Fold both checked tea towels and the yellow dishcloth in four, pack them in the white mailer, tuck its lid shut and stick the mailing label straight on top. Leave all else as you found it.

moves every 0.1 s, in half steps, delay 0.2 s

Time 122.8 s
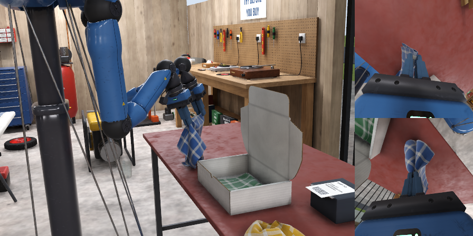C513 R507593608531595509411526538003e448573544 L522593645531595509589475462011e432572644

R510548534495496512500 L504548536495496512500
R513540544495498509500 L510542546498498510500
R515536552496498508500 L514538554499498508500
R518534556499498508500 L516534557498498507500
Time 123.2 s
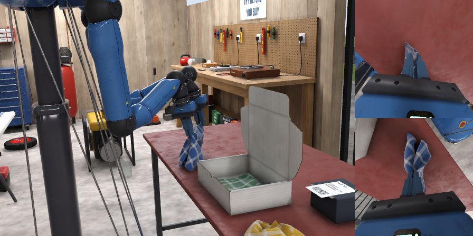C513 R509605613520598505407517533003e451573548 L522605651520598506593483467011e433571645

R518534556501498507500 L516534557498500507500
R516534554499500506500 L516534554499500506500
R516532554498500507500 L515532552498498504500
R518532553 L517530551
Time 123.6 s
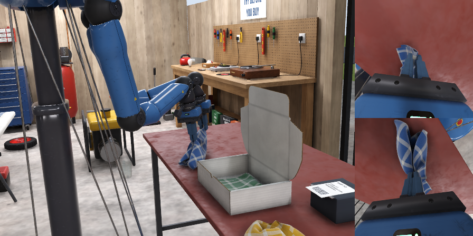C513 R513614627513599504406511532003e460570561 L526614665513599504594489468011e440570649

R517532551498500504500 L515530552
R515532550499500506500 L515530550
R515530550 L515530550502500499500
R517530548500500503500 L517528548
